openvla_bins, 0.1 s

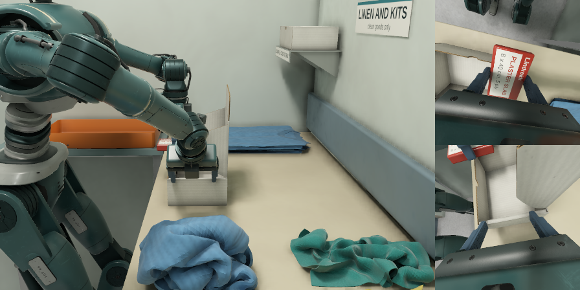R -59 79 1045, -1 52 85, 100 -2 2, 90. L -119 -8 1233, 0 96 29, -2 -29 96, 70. Base. Camera 455, 0 -96 -28

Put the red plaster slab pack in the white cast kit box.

128 128 128 128 128 128 208 138 132 115 128 128 128 155 128 128 128
